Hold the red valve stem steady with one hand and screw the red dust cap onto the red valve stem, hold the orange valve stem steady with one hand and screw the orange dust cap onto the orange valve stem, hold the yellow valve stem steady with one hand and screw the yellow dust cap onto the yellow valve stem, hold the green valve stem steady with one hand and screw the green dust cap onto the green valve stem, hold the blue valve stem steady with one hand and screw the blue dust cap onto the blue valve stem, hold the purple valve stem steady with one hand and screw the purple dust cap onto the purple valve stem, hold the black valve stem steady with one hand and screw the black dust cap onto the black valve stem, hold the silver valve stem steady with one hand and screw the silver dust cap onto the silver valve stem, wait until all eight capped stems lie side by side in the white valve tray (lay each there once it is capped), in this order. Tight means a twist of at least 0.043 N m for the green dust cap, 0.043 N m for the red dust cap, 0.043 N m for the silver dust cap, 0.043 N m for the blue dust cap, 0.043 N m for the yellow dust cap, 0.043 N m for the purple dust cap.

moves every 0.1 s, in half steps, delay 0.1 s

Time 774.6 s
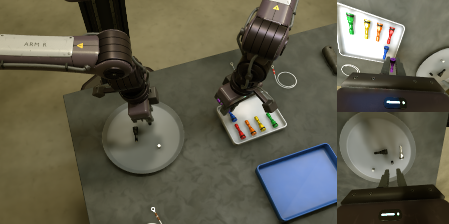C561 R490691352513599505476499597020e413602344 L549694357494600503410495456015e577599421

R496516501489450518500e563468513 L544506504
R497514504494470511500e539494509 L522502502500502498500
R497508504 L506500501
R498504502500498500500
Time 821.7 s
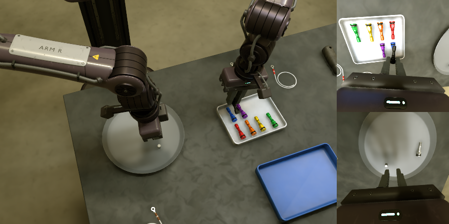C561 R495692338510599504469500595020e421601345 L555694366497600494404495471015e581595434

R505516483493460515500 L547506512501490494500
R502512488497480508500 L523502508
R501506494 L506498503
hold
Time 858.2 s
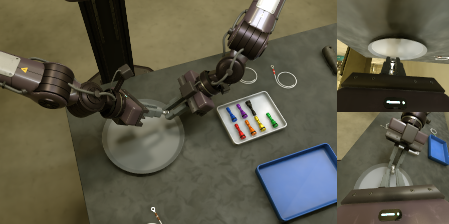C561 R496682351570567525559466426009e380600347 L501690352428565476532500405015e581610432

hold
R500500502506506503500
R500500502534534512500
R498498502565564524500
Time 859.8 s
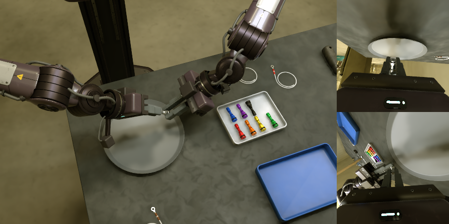C561 R496682350569568524430557542009e375620350 L501690352427565476532500405015e581610432

R499498504581578526500
R500498502581576526500
R500498502583576527500e503520505
R500498502583578527500
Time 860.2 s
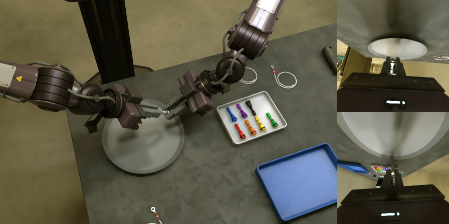C561 R496682350570568524467499595009e375626352 L501690352428565476532500405015e581610432

R500498502581578526500
R500498502581578526500
R500498502581578526500
R500498502581578526500e507520505
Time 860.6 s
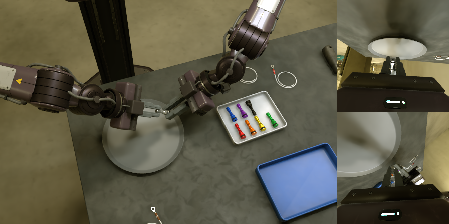C561 R496682350570568524530442576009e375632354 L502690352428565476532500405015e581610432

R500498502583578527500
R500498502575572525514
R500498502546544514508
hold
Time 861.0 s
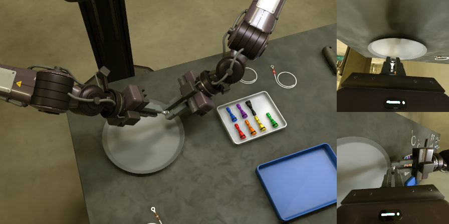C561 R496682351569568524568427508009e376636355 L501690352428565476532500405015e581610432

R500498502502502500500
R498500502
hold
R498500502494494497500
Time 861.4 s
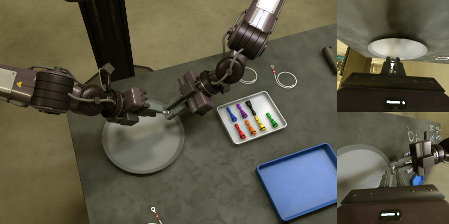C561 R496682351569568524569428504017e376636355 L501690352428565476532500405015e581610432

R498498502466466488500
R498498502433436476500
R500498502420424472500e500472488
R500498502419422474500
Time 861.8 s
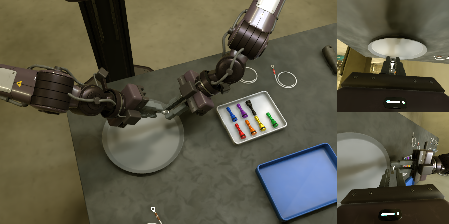C561 R496682351570567525551429549017e376632354 L501690352428565476532500405015e581610432

R498498502419422474500
R498500502420422472500
R498498502420422472500
R498498502418422471500e502472490
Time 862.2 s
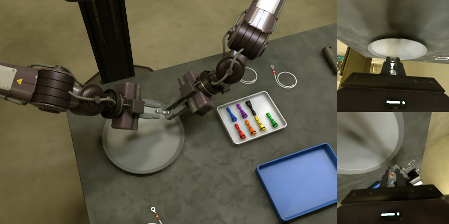C561 R496682351570567525492473596017e375627352 L501690352428565476532500405015e581610432

R498500502418422471500
R498498502420422472500
R500498502420422472500
R500498502418422471500
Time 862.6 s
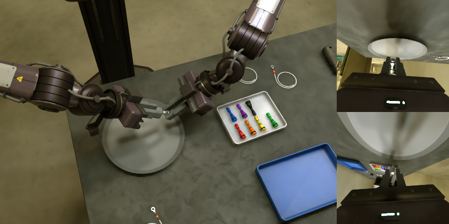C561 R496682351570567525439537571017e375621350 L501690352428565476532500405015e581610432

R498500502418422471500e506470491
R498500502419424474500
R500498502419424474500
R500498502420422472500
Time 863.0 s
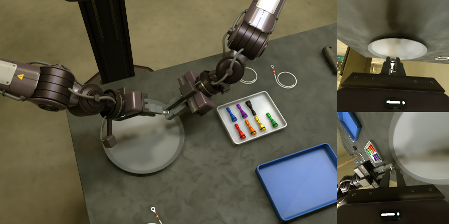C561 R496682351570568524432573492017e376615349 L501690352428565476532500405015e581610432

R498498502420422472500
R498498502420422472500
R498498502420422472500e514468490
R498500502418422471500
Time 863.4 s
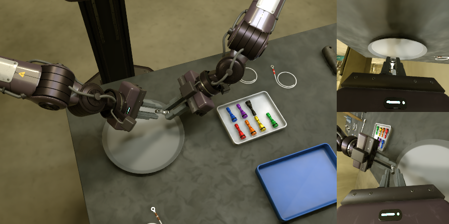C561 R496682351570567525476555420017e377609348 L501690352428565476532500405015e581610432

R498498502418422471500
R500498502419422474500
R500498502419422474500
R498498502420422472500
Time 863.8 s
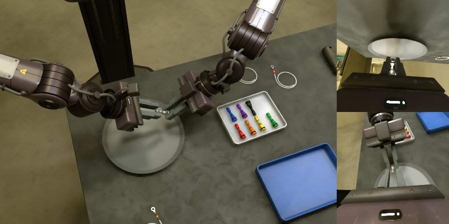C561 R496682351569568524538495408017e380603347 L501690352428565476532500405015e581610432

R498498502420422472500
R498500502425428475483e521468496
R498500502454456484500
R500498502485484493500
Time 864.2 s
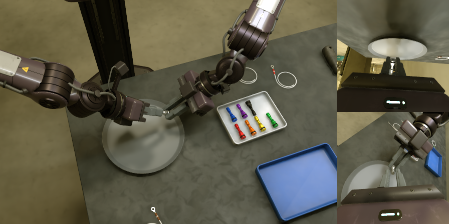C561 R496682351570568524570443457017e382597346 L501690352428565476532500405015e581610432

hold
R498498500
hold
hold
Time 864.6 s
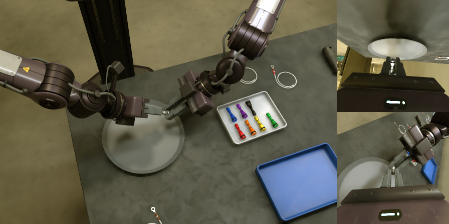C561 R496682351570567525571441461009e382597346 L501690352428565476532500405015e581610432

hold
R498500502532534512500
R498500502569568524500
R498500502580578528500
R498500502580578528500
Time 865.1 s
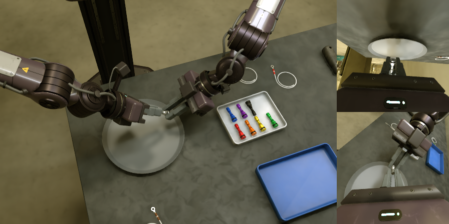C561 R496682351570567525557469424009e380602347 L501690352428565476532500405015e581610432

R498500502580578528500
R498500502580578528500
R498498502581578526500e493524503
R498498502581578526500
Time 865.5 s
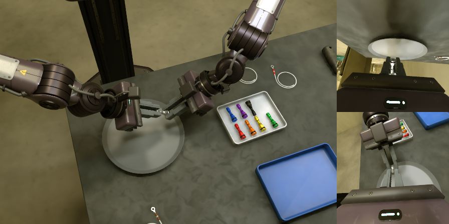C561 R496682350570567524501533406009e377608348 L501690352428565476532500405015e581610432

R499498504580576528500
R499498504580576528500
R499498504581578526500
R497498504581578526500
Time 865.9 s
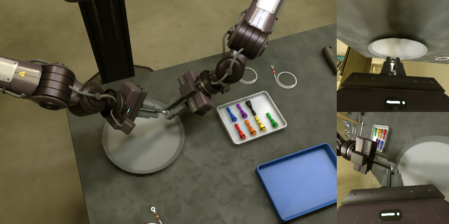C561 R496682350569568524445572458009e376615349 L501690352428565476532500405015e581610432

R497498504583578527500e504522503
R499498504583578527500
R499498504581576526500
R499498504581576526500
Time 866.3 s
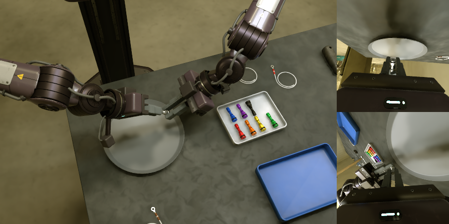C561 R496682350570568524430557543009e375620350 L501690352427565476531500405015e581610432

R499498504581578526500
R499498504583578527500
R500498502583578527500e503520505
R500498502581578526500
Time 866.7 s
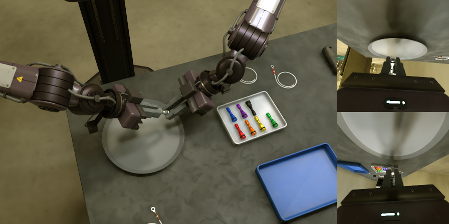C561 R496683351570567524467500595009e375626352 L501690352427565476532500405015e581610432

R500498502580578528500
R498498502582578529500 L498498502498500500500
R498498502583578527500
R500500502581578526500e505522507
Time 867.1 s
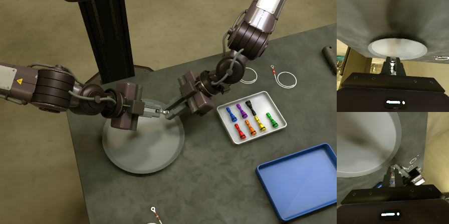C561 R496682351569568524530442576009e376632354 L501690352427564476531500405015e581610432

R500500502581578526500
R500498502575572525500
R500498502548544517500
R500498502515516505500
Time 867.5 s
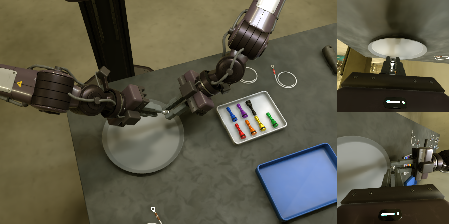C561 R496682351569568525568427509009e377636355 L501690352427565476532500405015e581610432

R498500502502504500500
R498500502
hold
hold
R500498502500500500521
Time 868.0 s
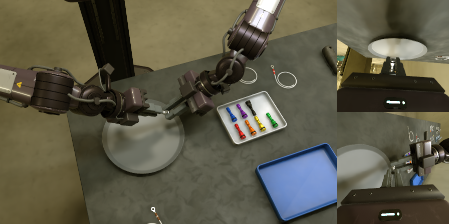C561 R496682351570568524569428504009e376636356 L501690352428565476532500405015e581610432

hold
hold
hold
L500500502
hold
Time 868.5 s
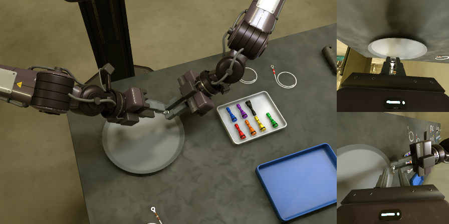C561 R496682351570568524569428504030e376636355 L501690352427564476532500405015e581610432

R496496501
R490492498
R484484497
R479480494
R473478493 L506498503497504495500
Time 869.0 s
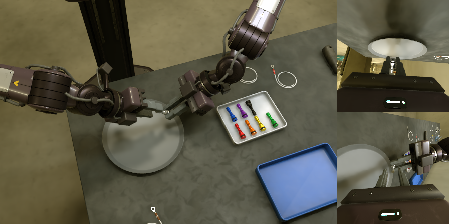C561 R494680350570567524569427504030e374634356 L501690352427564476532500405015e581610432

R471476493 L519498505492510488500
R459466489 L541500507484524475500
R440454481 L571502513477540459500
R430448480e451460514 L597502517471556448500
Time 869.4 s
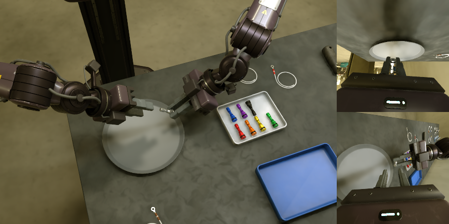C561 R486674347570568524569428504030e366630358 L509690353434572479517487402015e581605432

R432452480 L614502520470570440500
R450464485 L624504520474582439500e486442473
R473480493 L631508519481588438500e487454471
R490490498 L633510519488588443500e486470473
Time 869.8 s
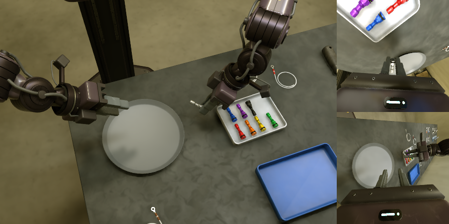C561 R473665343570567524569428504030e359624361 L534691357463592490454473415015e580594430

R498496500 L630512521499584451500e487486471
L622512520503570460500e493506481
L610512520505550472500
L590512518505530483500
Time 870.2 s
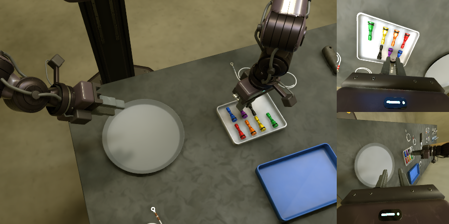C561 R473664342570567524569428504030e358623361 L562694361493600502410494457015e579593427

L563508511
L535504506
hold
L502498502
